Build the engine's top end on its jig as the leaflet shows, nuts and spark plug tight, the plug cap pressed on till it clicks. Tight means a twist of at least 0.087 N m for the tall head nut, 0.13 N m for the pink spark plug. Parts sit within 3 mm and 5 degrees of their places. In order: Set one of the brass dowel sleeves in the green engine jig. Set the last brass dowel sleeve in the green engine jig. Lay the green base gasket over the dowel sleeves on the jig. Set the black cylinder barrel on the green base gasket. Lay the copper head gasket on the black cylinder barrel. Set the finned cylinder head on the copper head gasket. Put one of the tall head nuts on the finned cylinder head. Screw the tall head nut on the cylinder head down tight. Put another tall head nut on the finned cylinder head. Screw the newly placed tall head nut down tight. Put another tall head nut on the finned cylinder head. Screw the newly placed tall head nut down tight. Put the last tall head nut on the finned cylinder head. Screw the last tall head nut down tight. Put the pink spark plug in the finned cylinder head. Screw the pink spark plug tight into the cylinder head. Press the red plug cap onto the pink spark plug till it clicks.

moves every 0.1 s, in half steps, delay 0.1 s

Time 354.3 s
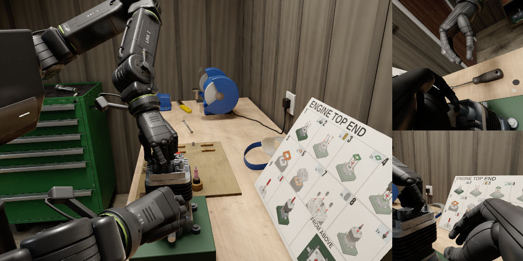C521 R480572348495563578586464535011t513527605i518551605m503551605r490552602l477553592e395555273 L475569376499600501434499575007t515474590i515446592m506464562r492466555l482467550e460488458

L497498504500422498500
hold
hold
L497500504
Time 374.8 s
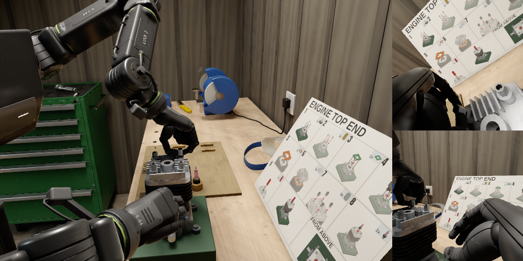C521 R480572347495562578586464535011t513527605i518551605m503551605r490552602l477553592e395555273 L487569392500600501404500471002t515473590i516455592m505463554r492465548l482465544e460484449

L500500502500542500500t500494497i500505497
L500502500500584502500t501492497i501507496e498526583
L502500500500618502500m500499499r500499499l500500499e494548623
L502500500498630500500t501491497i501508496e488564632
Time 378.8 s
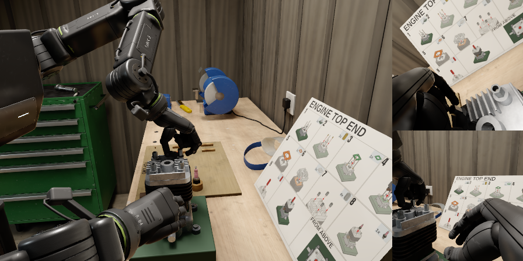C521 R480572347495562578586464535011t513527605i518551605m503551605r490552602l477553592e395555273 L487570392499600499413499451007t515475591i515446592m505463562r492466555l482467550e461485444

L496494501502438498500
hold
L497498505
hold
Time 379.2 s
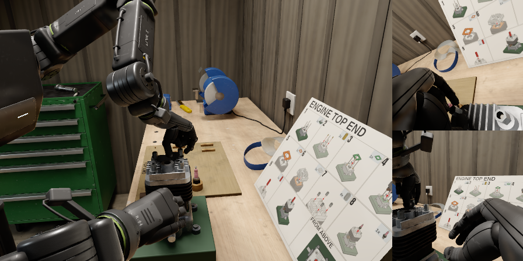C521 R480572347495562578586464535011t513527605i518551605m503551605r490552602l477553592e395555273 L487570392500600500429500429007t515474591i515446592m505463562r492467555l482467550e458481435

hold
L496498501500504500500t500501500i501505500e495492493
L495496503500506500500e493486495
L497496505500506500500i500505500e493486496
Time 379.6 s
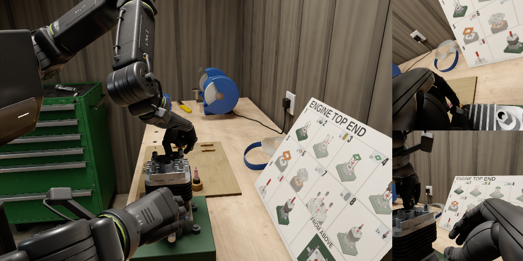C521 R480572347495562578586464535011t513527605i518551605m503551605r490552602l477553592e395555273 L487570392500600500428500430006t515475591i516450592m505463562r492467555l482467550e458480434

L497496505500510500500i500505500
L499498504500524500500i500505500
L500498502500546500500i501505500
L502498502500582500500t500498499i500502498
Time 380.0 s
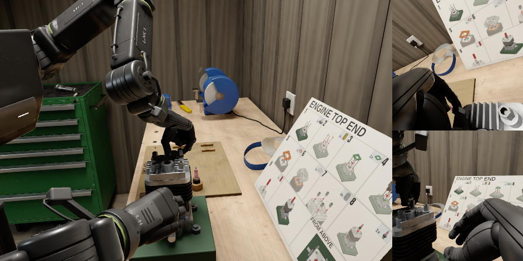C521 R480572347495562578586464535011t513527605i518551605m503551605r490552602l477553592e395555273 L487569392500600500420500439004t515475591i516454593m505463562r492467555l482467550e457479436

L500498500500614500500t500495498i501504497m500500499r500499498l500500499e505508599
L498500500500634502500t501492497i502506495m500500497r500500497l501500498e514548646
L498500500498642502500t501492497i502507496e516588677
L500498502498644500500t501492497i501509495m500500497r500500498l501500498e502598674
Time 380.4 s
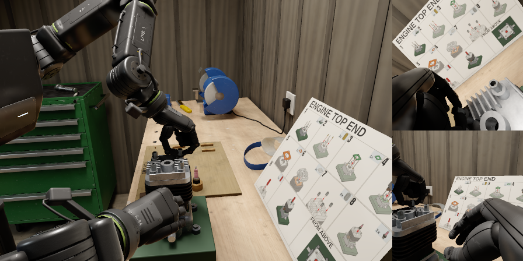C521 R480572347495562578586464535011t513527605i518551605m503551605r490552602l477553592e395555273 L487569391498600501400498504001t514472590i518454592m505463559r492466553l483467548e458484456

L500498500496644499500m500500497r500500498l500500498e487586644
L498498500498634500500r500500498l500500498e481564604
L498498500498624500500m500500497r500500498l500500498
L498498502496614499500r500500498
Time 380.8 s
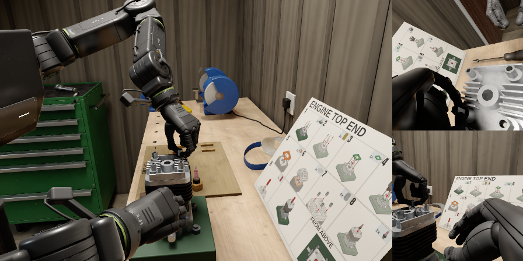C521 R480572347495563578587464535011t513527605i518551605m503551605r490552602l477553592e395555273 L487569391499600503432497574001t514472590i518454592m505463556r492466550l482467546e456495475

L498498500496608499500
L500498500496604499500t502494497m500500498r500499498l500499498
L498498500496612501500e523582498
L498498502497626504500
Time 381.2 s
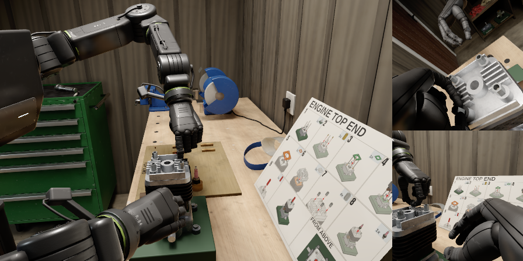C521 R480572347495563578586464535011t513527605i518551605m503551605r490552602l477553592e395555273 L487569391501600503488498599001t515472590i518454592m505463554r492466548l482466544e457502478

L496498501497638504500
L494498501495644503500m500499499r499499499l500499499e542562423
L494498501495618503500
L496498501497572504500
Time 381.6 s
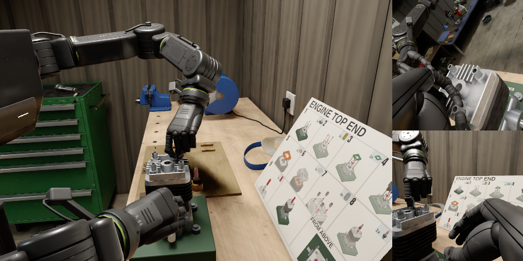C521 R480572347495563578586464535011t513527605i518551605m503551605r490552602l477553592e395555273 L487569390501600501560499580001t515472590i518454592m505462553r491465547l482465543e463513468

hold
L497498504500508502500
hold
Lt502496499i499507496r500499500
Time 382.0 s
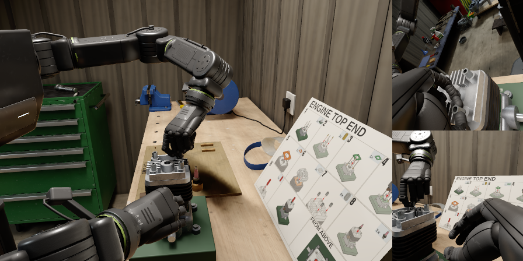C521 R480572347495563578586464535011t513527605i518551605m503551605r490552602l477553592e395555273 L487569390500600500571500571001t515472590i518454592m505462552r491465547l482465543e464514465

Lt501497499i499506496
L499498504500498500500t500499499i500502499r500500499
L500498502500492500500t500500499i501500500r500501500
L500498502500472500500t500501500i501499500
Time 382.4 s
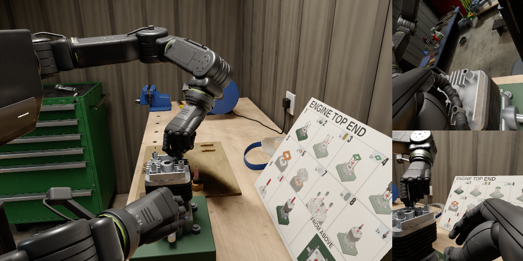C521 R480572347495562578586464535011t513527605i518551605m503551605r490552602l477553592e395555273 L487569390500600500570500572003t515473590i518453593m505462552r492465547l482465543e464514466

L500498502500446500500t500502500i501498500e484486540
L499498504500410498500t500503500i501498500
L501498504500384498500t500504500i501496500e467454565
L501498504500370498500t500501500i500498500
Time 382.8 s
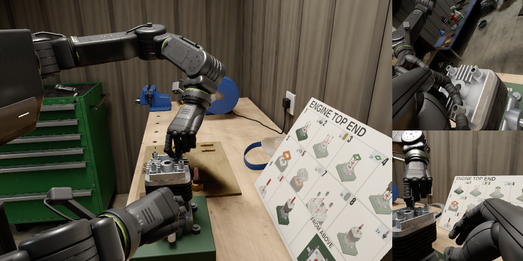C521 R480572347495562578586464535011t513527605i518551605m503551605r490552602l477553592e395555273 L487569391500600502534498594007t515476590i519450593m505462552r492465547l482465543e461510474

L499498504498370500500t500498500i500498499m500500501r500500501l500500501
L497498504496378499500t500498500i498497499m500501504l500502502
L495496503496390499500r500500502e483432493
L494496501498396500500i498499500m500501505r500501505l501502502e496486499
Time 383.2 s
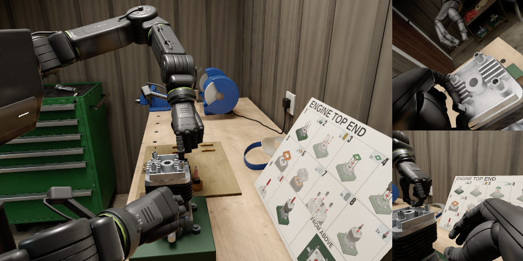C521 R480572348495562578586464535011t513527605i518551605m503551605r490552602l477553592e395555273 L488570391499600502464498593007t515475590i517447592m505463556r492465548l482467544e456497477

L496498501498388500500i498500500m500500505l501500504
L499498504498372498500m500500505r500500502
L501496504499360496500r500500502l500500502
L500496502499354494500i499500500l500500501e536482403
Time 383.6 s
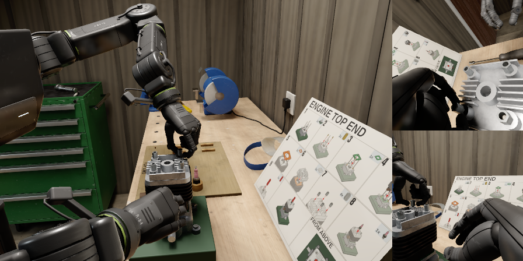C521 R480572348495563578586464535011t513527605i518551605m503551605r490552602l477553592e395555273 L487570392498600501413498549007t515475590i515447592m505463561r492466553l482467548e458499474

L496496499501354496500m500500501r500500502l500500502e529442365
L496498501503354496500r500500502e511408333
L493496503505354497500e491398319
L495496505505358497500e473410321
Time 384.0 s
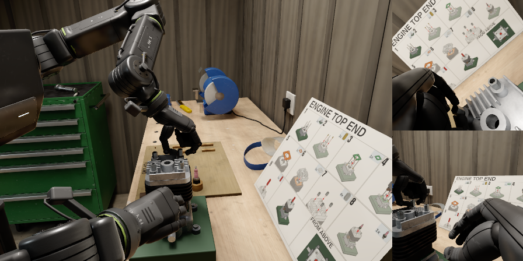C521 R480572347495563578586464535011t513527605i518551605m503551605r490552602l477553592e395555273 L487570392499600499405498469007t515475590i515447592m505463562r492466555l482467550e461488451

L495494503505394497500e471438368
hold
hold
L497498505502494500500
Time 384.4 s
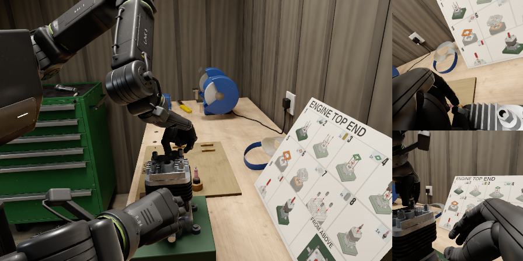C521 R480572347495562578586464535011t513527605i518551605m503551605r490552602l477553592e395555273 L487569392500600500429500430007t515475590i515447592m505463562r492466555l482467550e458480435

hold
hold
L498500500500502500500i501505500
L498500502500506500500
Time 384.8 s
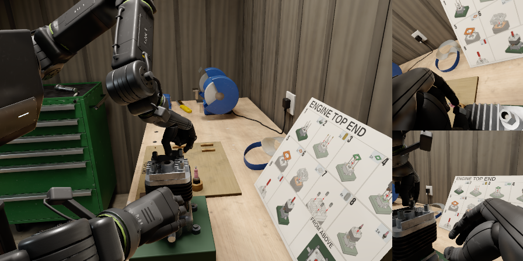C521 R480572347495562578586464535011t513527605i518551605m503551605r490552602l477553592e395555273 L487569392500600501429501429007t515475590i515448592m505463562r492466555l482467550e458480434

Li501505500
L499498504500510500500i500505500
L499498504500524500500i500505500
L500498502500548500500i501505499
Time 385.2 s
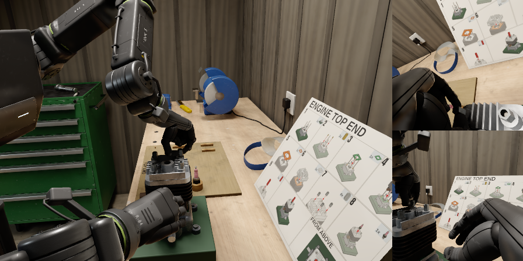C521 R480572347495562578586464535011t513527605i518551605m503551605r490552602l477553592e395555273 L487569392500600501425501434004t515475590i515454593m505463562r492466555l482467550e458480435

L500500502498582500500t500497500i501503498e493486554
L500500500498614502500t500494498i501505496m500500498r500500498l500500498e498500589
L498500500500634502500t500491497i501507495m500500497e509538638
L498498500500642502500r500500497l501500498e513582670
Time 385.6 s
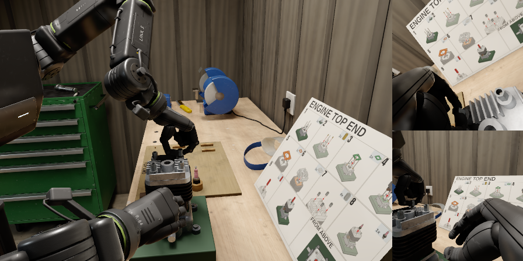C521 R480572347495562578586463535011t513527605i518551605m503551605r490552602l477553592e395555273 L487569392499600501401499484002t515473590i516454592m505463561r492466554l482467548e457479448

L498498500498644500500t501492497i502509495m500500497l501499498e504600672
L500500502498642500500i502509495r500500498e489586645
L498500502498634500500m500500497r500500498l500500498e483564605
L498500500498624500500r500500498l500500498
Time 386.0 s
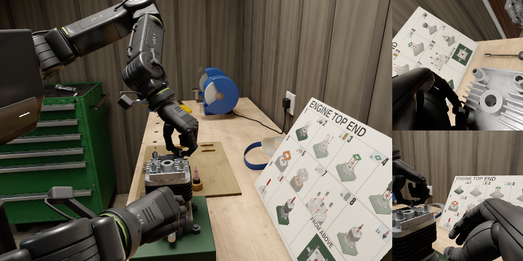C521 R480572348495563578587464535011t513527605i518551605m503551605r490552602l477553592e395555273 L487569391499600502421498561001t515472590i517454592m505463557r492466551l482466546e457493473

L496500499496616499500
L498498500496608499500m500500498r500500498l500500498
L498498500496604499500
L498498500498610502500
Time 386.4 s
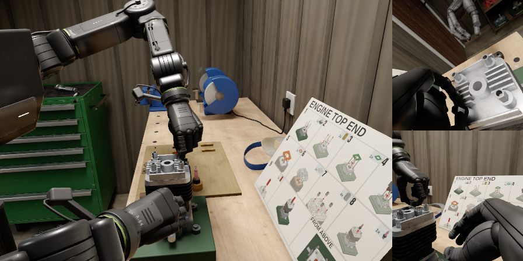C521 R480572347495562578586464535011t513527605i518551605m503551605r490552602l477553592e395555273 L487569391501600502473498596000t514471590i518454592m505463555r492466549l482466544e456498477

L496498499497626504500i500510494m500499498r500499499l500499499e531588478
L496498499497638504500
L494498501497644505500
L494498501495618505500i502509495r499499499e536542422
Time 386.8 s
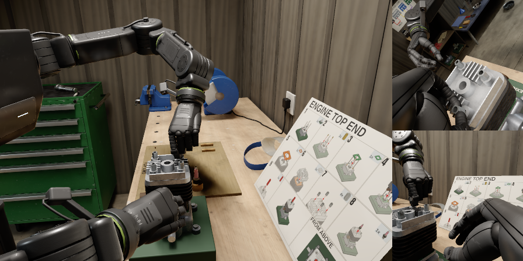C521 R480572347495563578586464535011t513527605i518551605m503551605r490552602l477553592e395555273 L487569390501600502545498589001t515472590i515453592m505462553r492465548l482465543e462511472

L496498501497572504500
hold
hold
L497498504500502502500i501510494r500499499
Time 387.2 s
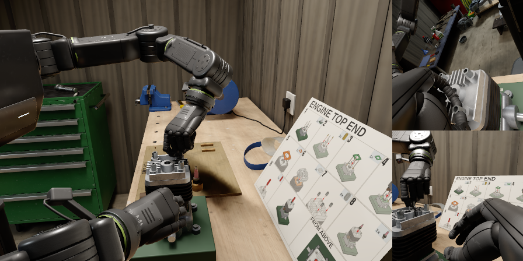C521 R480572347495563578586464535011t513527605i518551605m503551605r490552602l477553592e395555273 L487569390500600500571500571001t515472590i516454593m505462553r491465547l482465543e464514465

hold
hold
hold
L497498504500498500500t501495498i499507496
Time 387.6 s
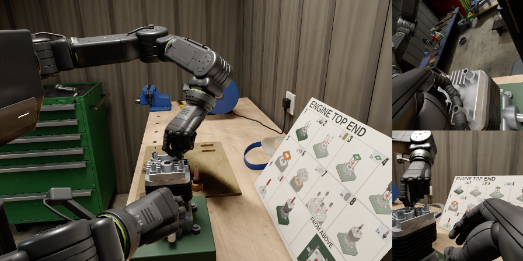C521 R480572347495562578586464535011t513527605i518551605m503551605r490552602l477553592e395555273 L487569390500600500571500571001t515472590i518454593m505462553r491464547l482465543e464514465

L497498504500492500500t500499499i499502499
L500498502500474498500t500501500i500499500
L500498502500450498500t500501500i501499500
L499500504500414498500t501502500i501498500e477478555
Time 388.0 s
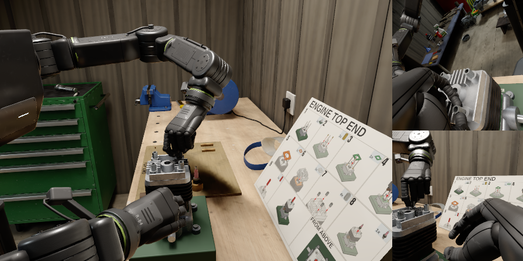C521 R480572347495562578586464535011t513527605i518551605m503551605r490552602l477553592e395555273 L487569390500600501562499579003t515473590i517452593m505462553r491464547l482465543e463513468

L501498504500386500500t500503500i500498500
L501498504500370500500t500504500i501496500e465434554
L499496504498368500500t500502500
L497496504498378498500t500499500i501497499
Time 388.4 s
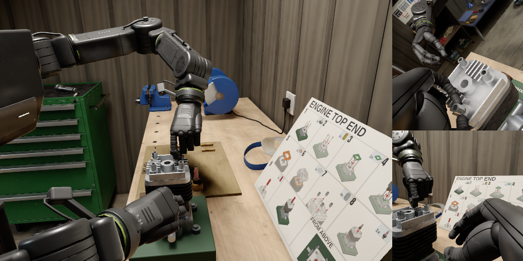C521 R480572348495563578586464535011t513527605i518551605m503551605r490552602l477553592e395555273 L488570391500600503498497600009t515477590i518449593m505462553r491464547l482465543e458504477

L495496503496390499500i499497499m500501503r500500501l500501502e481424494
L494498501498396500500i498498499m500501506r500502505l500501505e494480499
L496498501498388500500t500499500i498500500m500501506r500501504l500500503e508526502
L499498504498372498500i498501500m500500505r500501505l500500502
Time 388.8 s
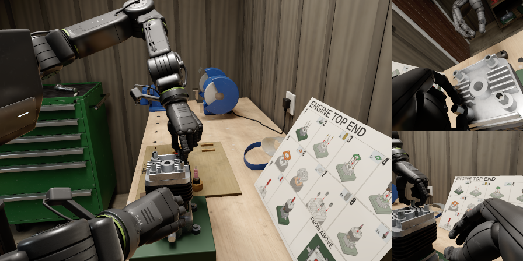C521 R480572347495562578586464535011t513527605i518551605m503551605r490552602l477553592e395555273 L487570391498600502440497580007t515475590i517446592m505464558r491465551l481466546e456497477

L503496505499360496500m500500504r500501504l500500501
L500496502499354494500r500501504e537486407
L496496499501354496500r500500502l500500501e529442367
L494496499503354496500l500500501e511404333
